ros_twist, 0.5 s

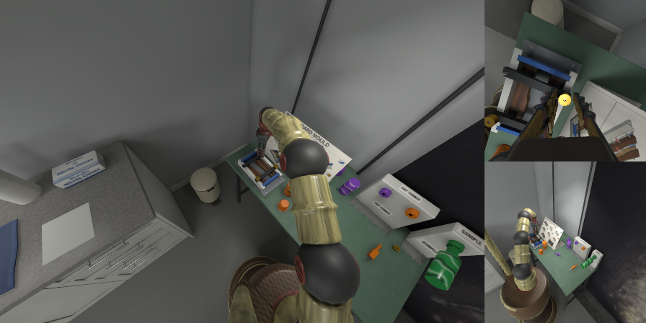R 551 554 87, 0 -1 -100, 97 26 0, 34. Base. Camera 31 247 877, 41 37 -84, 67 -74 0

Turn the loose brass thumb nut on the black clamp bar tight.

twist: {linear: {x: -0.003, y: -0.002, z: 0.001}, angular: {x: 0.01, y: 0.01, z: 2.24}}
gripper: {position: 0.035}
cmd_vel: {linear: {x: 0.000, y: 0.000}, angular: {z: 0.000}}
